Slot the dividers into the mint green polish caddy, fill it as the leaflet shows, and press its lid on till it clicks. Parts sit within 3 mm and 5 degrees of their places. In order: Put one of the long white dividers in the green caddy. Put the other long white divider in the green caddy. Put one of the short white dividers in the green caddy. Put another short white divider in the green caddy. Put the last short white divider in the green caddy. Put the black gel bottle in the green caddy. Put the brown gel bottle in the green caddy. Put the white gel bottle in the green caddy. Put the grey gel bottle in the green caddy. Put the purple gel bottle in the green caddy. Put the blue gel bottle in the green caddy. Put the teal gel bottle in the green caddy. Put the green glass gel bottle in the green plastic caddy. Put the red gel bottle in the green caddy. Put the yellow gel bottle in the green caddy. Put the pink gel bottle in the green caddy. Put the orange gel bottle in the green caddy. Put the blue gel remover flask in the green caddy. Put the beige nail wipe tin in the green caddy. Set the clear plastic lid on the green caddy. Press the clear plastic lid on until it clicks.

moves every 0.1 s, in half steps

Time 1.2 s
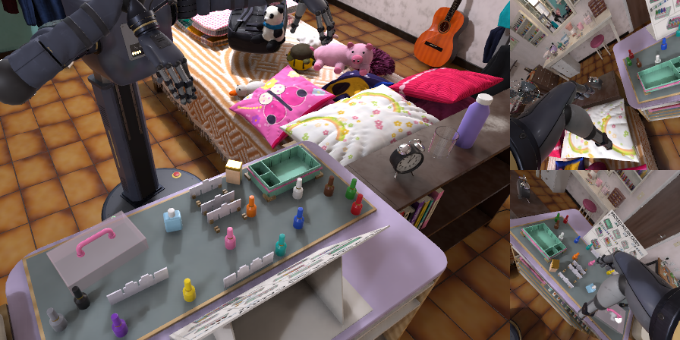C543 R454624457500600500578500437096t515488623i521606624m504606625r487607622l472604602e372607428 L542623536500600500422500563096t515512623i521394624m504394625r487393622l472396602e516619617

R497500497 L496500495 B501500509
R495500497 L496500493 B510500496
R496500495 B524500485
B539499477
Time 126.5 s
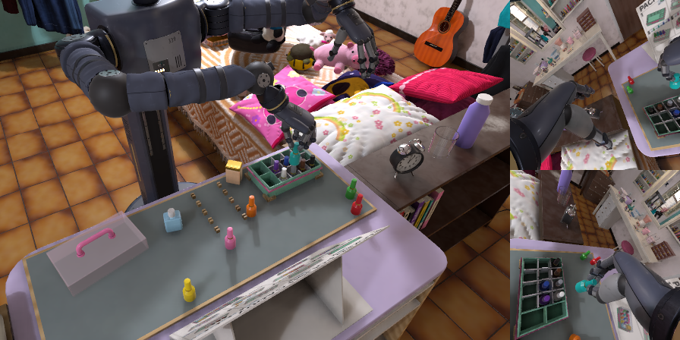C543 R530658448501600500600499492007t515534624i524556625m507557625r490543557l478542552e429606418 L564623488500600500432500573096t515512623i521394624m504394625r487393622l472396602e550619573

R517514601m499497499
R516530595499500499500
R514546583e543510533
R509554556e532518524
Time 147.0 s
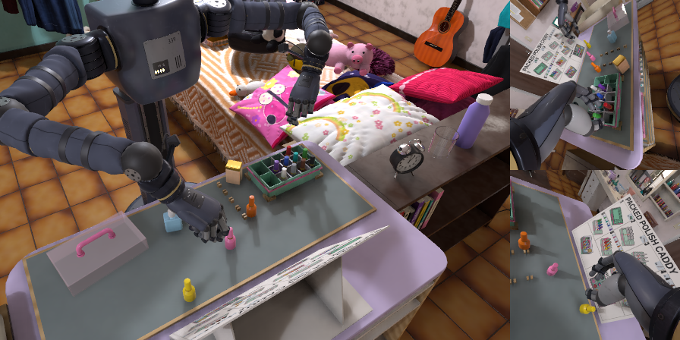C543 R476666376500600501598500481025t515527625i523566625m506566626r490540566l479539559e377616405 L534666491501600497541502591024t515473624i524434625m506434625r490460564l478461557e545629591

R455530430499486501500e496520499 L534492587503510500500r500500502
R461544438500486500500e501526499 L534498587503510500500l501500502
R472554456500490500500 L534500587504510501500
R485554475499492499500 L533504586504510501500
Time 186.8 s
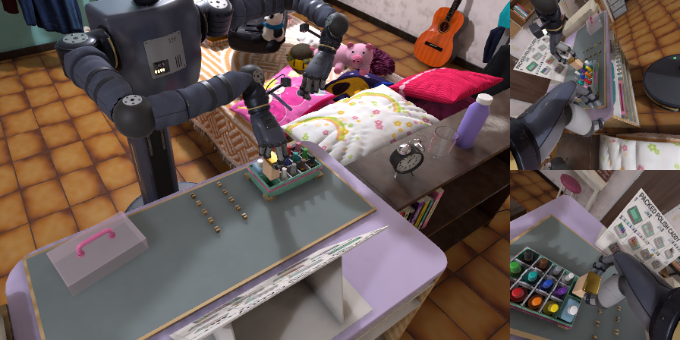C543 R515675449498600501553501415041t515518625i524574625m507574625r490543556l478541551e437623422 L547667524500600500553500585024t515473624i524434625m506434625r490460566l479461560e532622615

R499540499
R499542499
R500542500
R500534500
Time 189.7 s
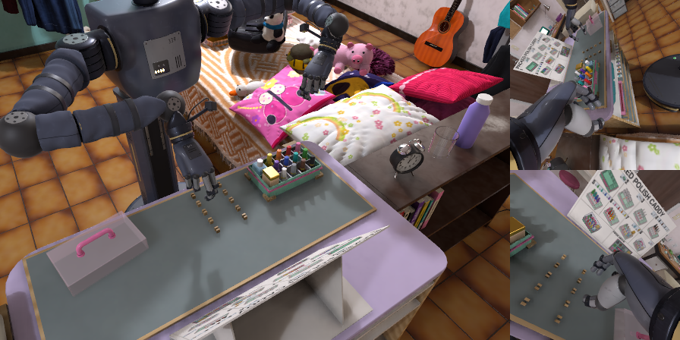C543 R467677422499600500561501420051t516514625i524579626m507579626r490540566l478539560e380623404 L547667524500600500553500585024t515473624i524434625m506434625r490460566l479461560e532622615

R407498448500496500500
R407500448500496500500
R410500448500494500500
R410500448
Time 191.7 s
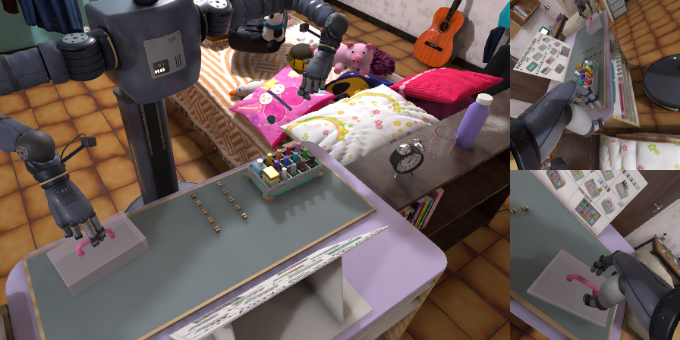C543 R408681388500600500569500428042t515518625i524574626m507575626r490540566l478539560e318623439 L547667524500600500553500585024t515473624i524434625m506434625r490460566l479461560e532622615

R503530497t500501500i500499500m500498500
R503522500t500506499i499497499m500497499r500500499l500500499
R500512500t499502500i500497500m500497500r499500500l501500500
R499504501
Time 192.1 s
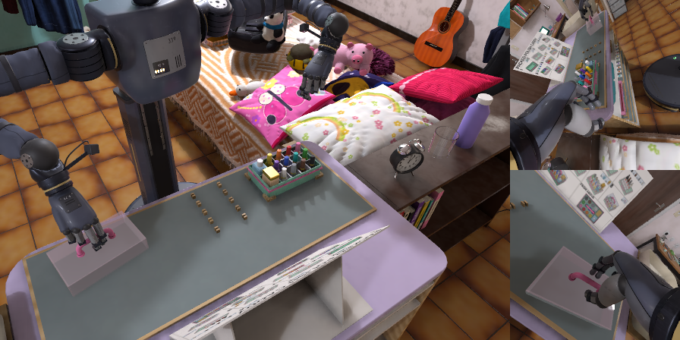C543 R408685388500600500569500428031t515524624i524569625m507569625r490540566l479539559e319622437 L547667524500600500553500585024t515473624i524434625m506434625r490460566l479461560e532622615

Rt500499500i500501500m499500500r500500501
Rt500506499i499497499m500497499r500500499l500500499
Rt500505500i500494500m500495500r501500500l500499500
Ri500496500m500495500l500500501
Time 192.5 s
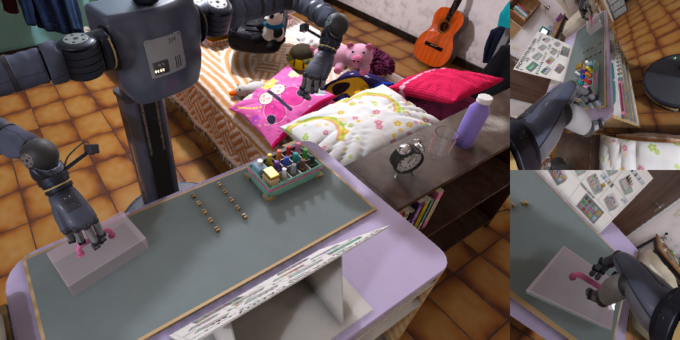C543 R408686388500600500569500428022t515528624i524565625m506565625r490540566l479539559e319622438 L547667524500600500553500585024t515473624i524434625m506434625r490460566l479461560e532622615

Rt500503500i500496500m500495500r500500501l500500501
Rt500504500i500495500m500495500
Rt500504500m500495500
Rt500504500i500495500m500495500
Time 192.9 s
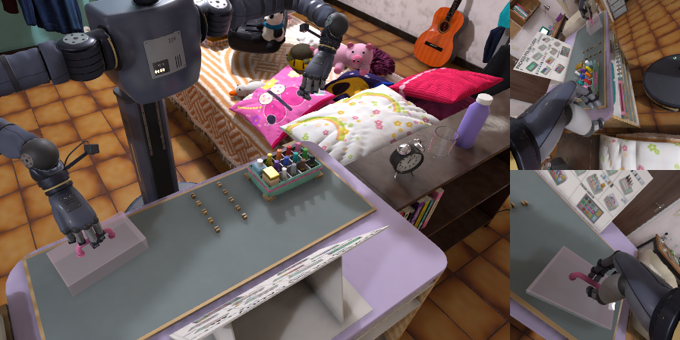C543 R408685388500600500569500428013t515532624i524560626m506560626r490540566l479539560e319622438 L547667524500600500553500585024t515473624i524434625m506434625r490460566l479461560e532622615

Rt500504500i500495500m500495500
Rt500504500i500494500m500500499
Rt500501499i500499499m500499499
Rt500505498i499498498m500497498r500500499l500500499
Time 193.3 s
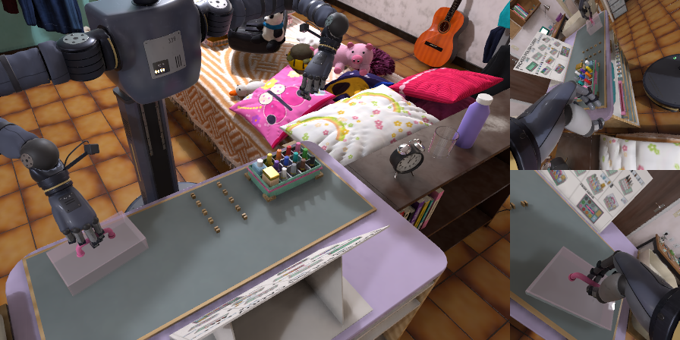C543 R408685388500600500569500427010t515533624i524558626m506559625r490540566l479539560e319622438 L547667524500600500553500585024t515473624i524434625m506434625r490460566l479461560e532622615

Rt501509497i498496498m499494498r500500497l501500497
Rt501510497
R500496500i499495499r500500497
R500484500r500500497l501500497
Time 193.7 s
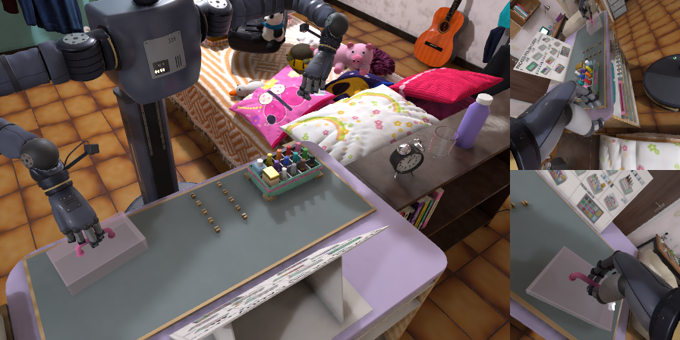C543 R408685388500600500569500428008t515534624i523558626m506557625r490540563l479539557e319622438 L547667524500600500553500585024t515473624i524434625m506434625r490460566l479461560e532622615

R501468499
R507444504r500500497
R515426511500502500500r500500497l500500498
R535424524
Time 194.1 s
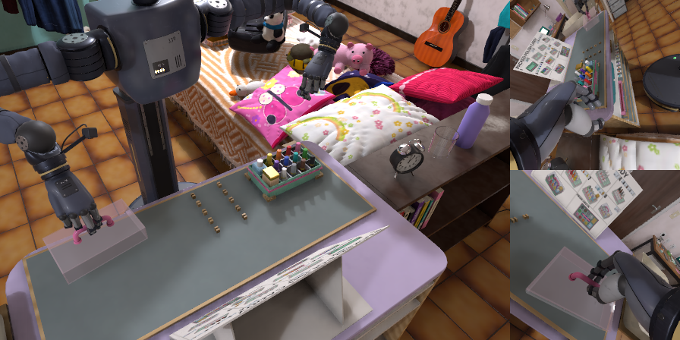C543 R410672389500600500568500427008t515534624i523557626m506557625r490540559l479539554e318622438 L547667524500600500553500585024t515473624i524434625m506434625r490460566l479461560e532622615

R557432538500504500500r500501497l500500498
R573450547
R581468551501504501500
R584480554t500509497r499501499l500501499
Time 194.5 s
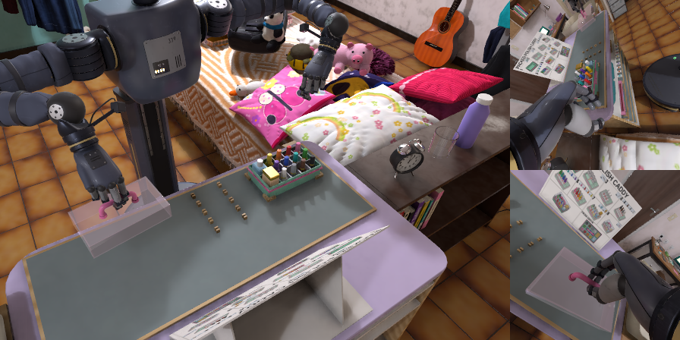C543 R426663400500600501566500425008t515534624i523557626m506557625r490541557l479539552e328621427 L547667524500600500553500585024t515473624i524434625m506434625r490460566l479461560e532622615

R586488556500504500500
R586494556e596490436
R586498556500502500500r500501499l500501499e605484441
R586498556500504500500e613484446
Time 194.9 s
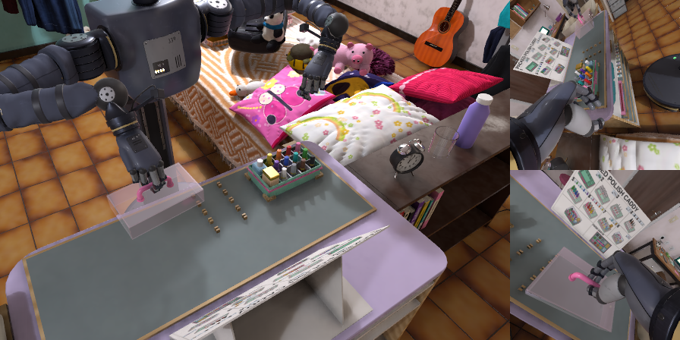C543 R445662412500600500564500423008t515534624i523557626m506557625r490542556l478541551e347619413 L547667524500600500553499585024t515473624i524434625m506434625r490460566l479461560e532622615

R586498556500504500500e619486454
R586500556500504500500e624488464
R586500556e628492475
R586498556499502499500e624490485
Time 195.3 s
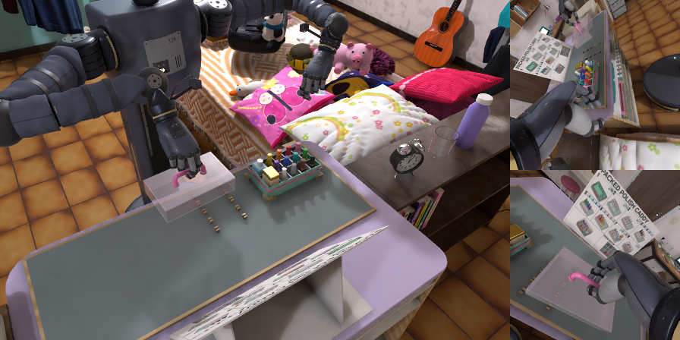C543 R462662423499600500562501422008t515534624i523557626m506557625r490542556l478541551e374617405 L547667524500600500553499585024t515473624i524434625m506434625r490460566l479461560e532622615

R586498556499504499500e623488495
R585500558500504500500e624492506
R585498558501504499500e615494515
R586498556e612492525
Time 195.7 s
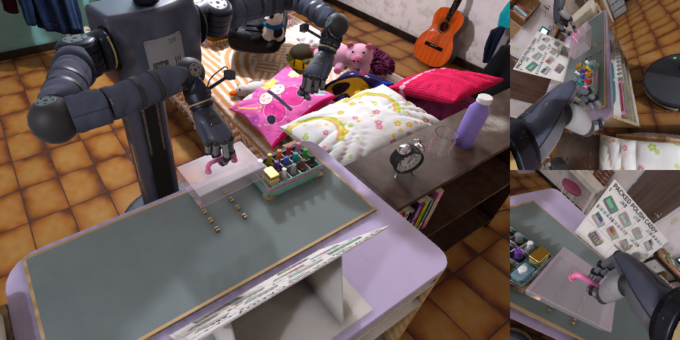C543 R484662437500600500560500420008t515534624i523557626m506557625r490542556l478541551e401615406 L547668524500600500553499585024t515473624i524434625m506434625r490460566l479461560e532622615

R585498555500502500500
R584498557500504500500
R585500558
R586498556499504499500
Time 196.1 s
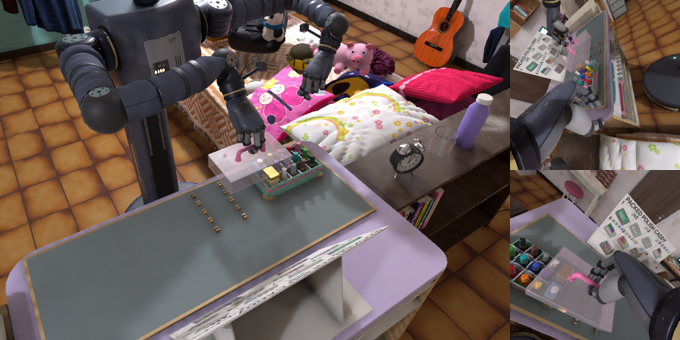C543 R503662449499600500558501419008t515534624i523557626m506557625r490542556l478541551e425614414 L547667524500600500553499585024t515473624i524434625m506434625r490460566l479461560e532622615

R585498555e588498558
R584500557501504499500e581496562
R581502554e574500564
R567508545500502497500e558502558
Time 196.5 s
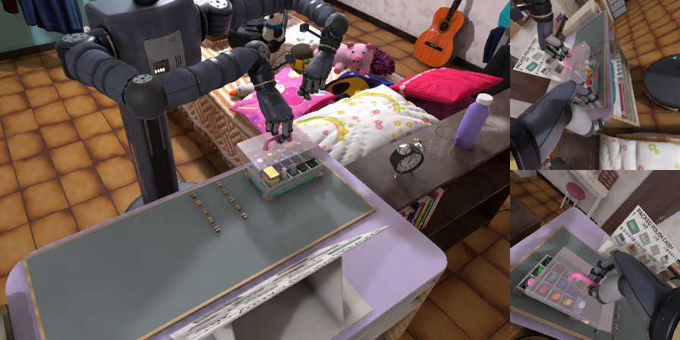C543 R521663461499600501556501417008t515534624i523557626m506557625r490542556l478541551e443614428 L547667524500600500553499585024t515473624i524434625m506434625r490460566l479461560e532622615

R550510534 Le499502501
R526506518
hold
hold
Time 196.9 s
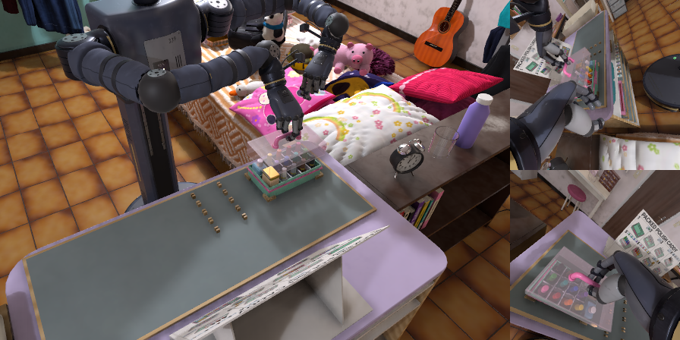C543 R526664465500600500555500417008t515534624i523557626m506557625r490542556l478541551e449614434 L547667524500600500553500585024t515473624i524434625m506434625r490460566l479461560e532622615

R497498497500502500500
hold
hold
R500498500t500508498i499495498m500496499r500501500l500501500
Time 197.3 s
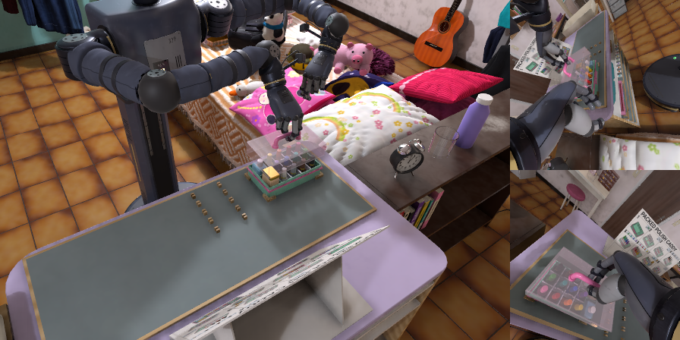C543 R526664464500600500555500416008t515534624i523557626m506557625r490542556l478541551e449614434 L547667524500600500553500585024t515473624i524434625m506434625r490460566l479461560e532622615

hold
hold
hold
R500506500497496497500
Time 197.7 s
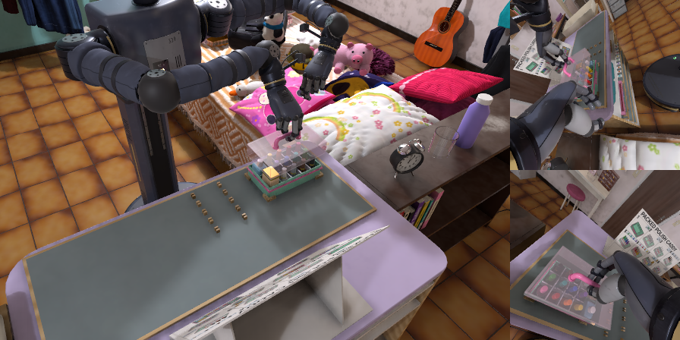C543 R526664464500600500555500416008t514534624i523557625m506557626r490543556l478542551e449614434 L547667524500600500553500585024t515473624i524434625m506434625r490460566l479461560e532622615

R499516499494494497500
R499526499
R499530499
R500530500
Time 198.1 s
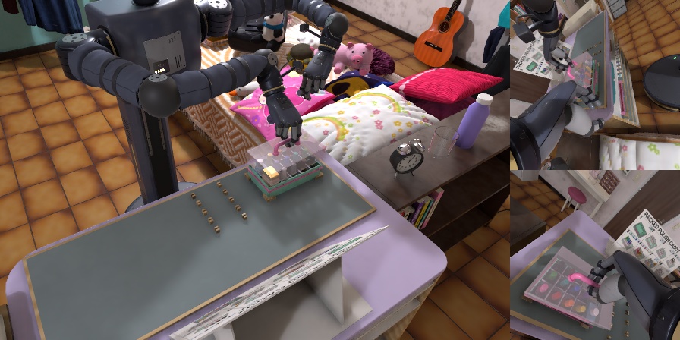C543 R526670464501600498557497418008t514534624i523557625m506557626r490543556l478542551e449617434 L547667524500600500553500585024t515473624i524434625m506434625r490460566l479461560e532622615

R500526500
R500514500
hold
hold
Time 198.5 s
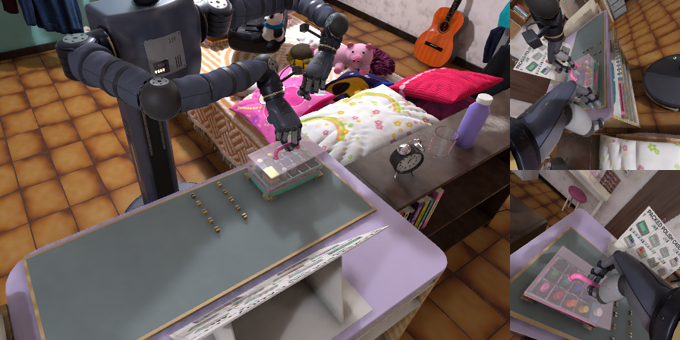C543 R526673464501600498557497418008t514534624i523557625m506557626r490543556l478542551e449619434 L547667524500600500553500585024t515473624i524434625m506434625r490460566l479461560e532622615

hold
hold
R500500500499504501500
R501502501497508506500
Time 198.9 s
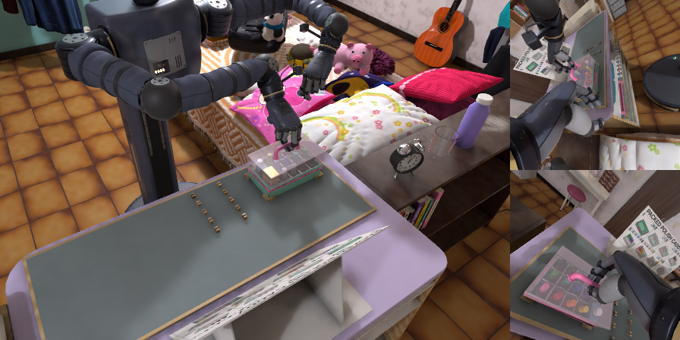C543 R526673464500600497555498417008t514534624i523557625m506557626r490543556l478542551e449619434 L547667524500600500553500585024t515473624i524434625m506434625r490460566l479461560e532622615

R501502501497506506500
R500502503
R497506500
R499510499
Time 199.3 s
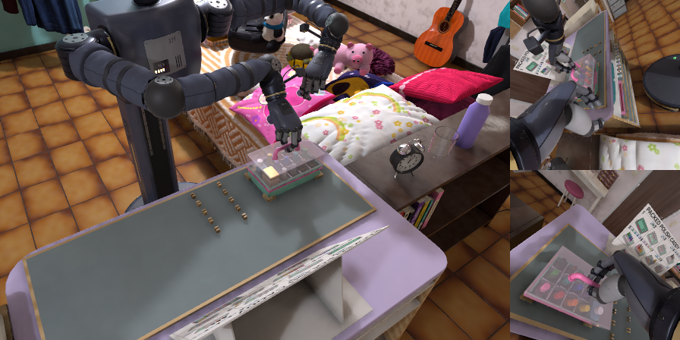C543 R526674464498600496554498416008t514534624i523557625m506557626r490543556l478542551e451619436 L547667524500600500553500585024t515473624i524434625m506434625r490460566l479461560e532622615

R499512499
R500510500
R500506500
Re501512499
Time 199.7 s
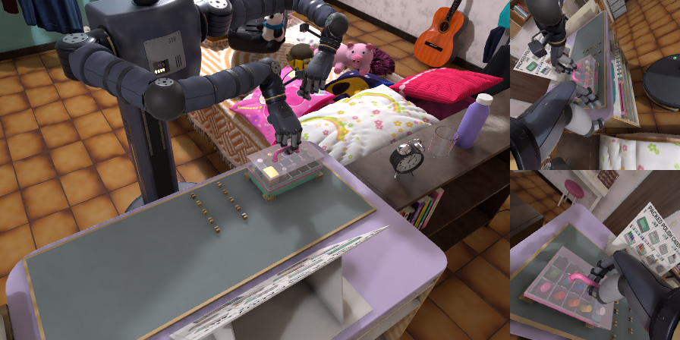C543 R526676464498600496554498416008t514534624i523557625m506557626r490543556l478542551e451621436 L547667524500600500553500585024t515473624i524434625m506434625r490460566l479461560e532622615

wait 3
Rt501507498i500497499m500497498
Rt500502500i500499500m500499500
Rt500499500i500501500m500501500
Rt500498500i500502500m500502500
Rt500497500i500503500m500503500
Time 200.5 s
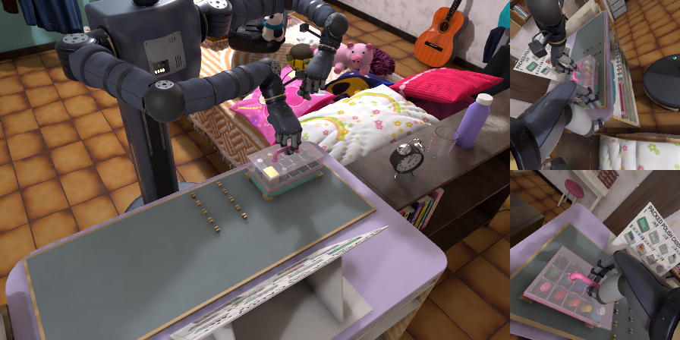C543 R526676464498600496554498416012t514532624i523558625m506559626r490543556l478542551e451622436 L547667524500600500553500585024t515473624i524434625m506434625r490460566l479461560e532622615

R500502500t500496500i500504500m500504500
R500512500504498498500t500494500i500507500m500508500r500498503l501498502
R499524499508498497500t501496500i500506500r500497504l500499503
R499526499506498497500i500505500r500498506l501498506
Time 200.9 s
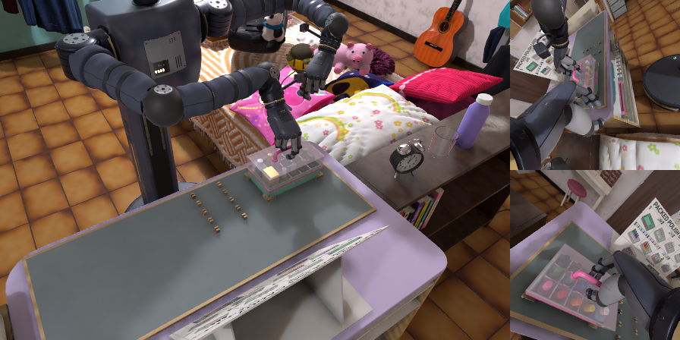C543 R526680464499600500555500416024t514527624i523565625m506566626r490540559l478540553e450624435 L547667524500600500553500585024t515473624i524434625m506434625r490460566l479461560e532622615

R499520499l500500504e496526496
R500516500l500500502e496534499
R500520500r500500502l500500502e499528501
R500526500r500500502e499520501
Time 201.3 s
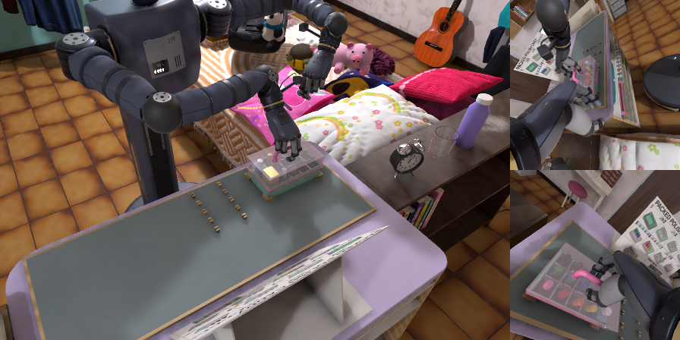C543 R526681464501600500555500416025t515527624i523567625m506567625r490540563l478540557e449629434 L546667524501600500553500585024t515473624i524434625m506434625r490460566l479461560e532622615

R499532499m501499500r500500502
R500534497r500500502l501499502
R500536497t501504500i500498500m500498500r500500501l501499501
Rt501508499i500496499m500496499r500500497l501500498
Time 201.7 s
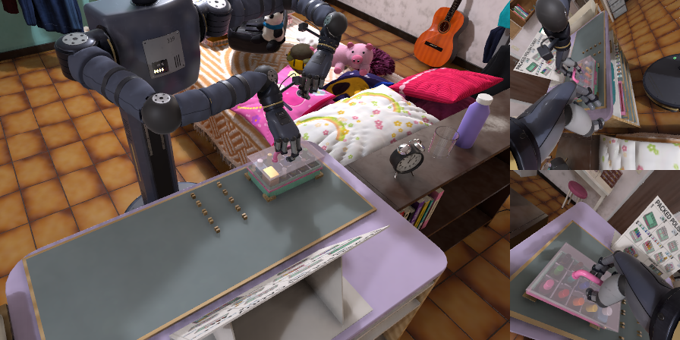C543 R526681464501600500555500416025t515527624i523567625m506567625r490540565l479539559e449630434 L546667524501600500553500585024t515473624i524434625m506434625r490460566l479461560e532622615

R500536497500500503500t501509498r500500497
Rr500500497
Rr500500497l500500498
R501532499r500500498
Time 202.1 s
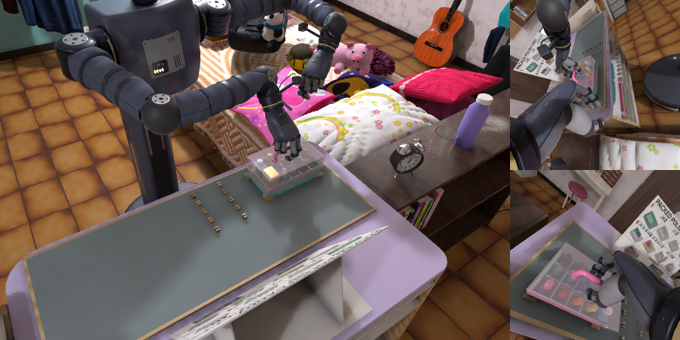C543 R526681464501600501555500416023t515528623i524567625m506563624r490540562l479539556e449630434 L546667524501600500553500585024t515473624i524434625m506434625r490460566l479461560e532622615

R501516499t501506500i500497500m500501500r500500499
R501498499t501501500i500499500m500503500r500500502l500500502
R501478499t500495501i500501500m500505501r500500504l500500503
R499464501r500500504
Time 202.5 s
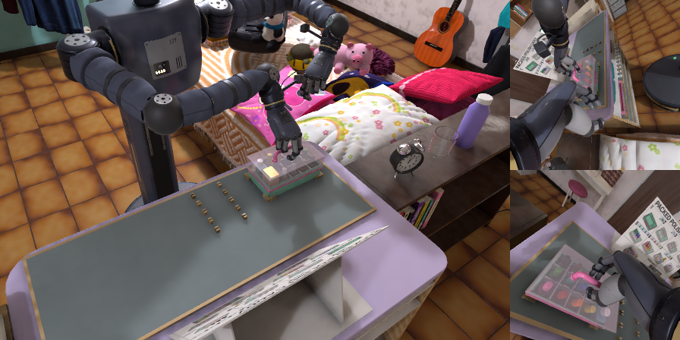C543 R526679464500600501555501416024t515528624i524567625m506567625r490540563l479539558e449629434 L547668524500600500553500585024t515473624i524434625m506434625r490460566l479461560e532623615

R496472502i500502501l500500502
Rr500500502
Rl500500501
R501500499
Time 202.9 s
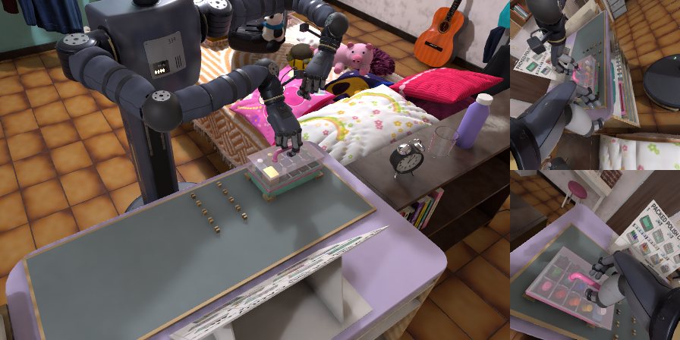C543 R526676464500600500555500416028t515526624i524568626m506568625r490540566l478539559e449627434 L547667524500600500553500585024t515473624i524434625m506434625r490460566l479461560e532622615

Rt500504500i500494499m500496500
hold
Ri500494499m500495500
Rt500503500i500496500m500495500
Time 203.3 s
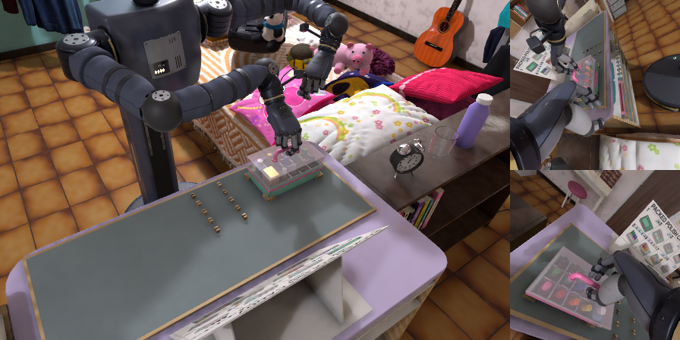C543 R526676464500600500555500416019t515529624i524562625m506563625r490540566l478539559e449627434 L547667524500600500553500585024t515473624i524434625m506434625r490460566l479461560e532622615

Rt500503500i500497500m500495500
Rt500503500i500497500m500495500
Rt500503500i500496500m500495500
Rt500503500m500495500
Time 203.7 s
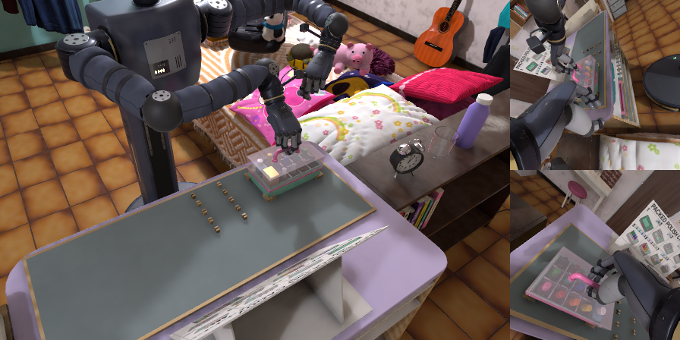C543 R526676464500600500555500416011t515533624i524558625m506558626r490540566l478539559e449627434 L547667524500600500553500585024t515473624i524434625m506434625r490460566l479461560e532622615

Rt500504500i500496500m500499500
Rt500501500i499500500m500499499
Rt500503499i499499500m500498499r500500498l501500499
R500498500r500500497l501500498
R500496500t500504499i500497499m500496499l500500497
R500494500r500501498
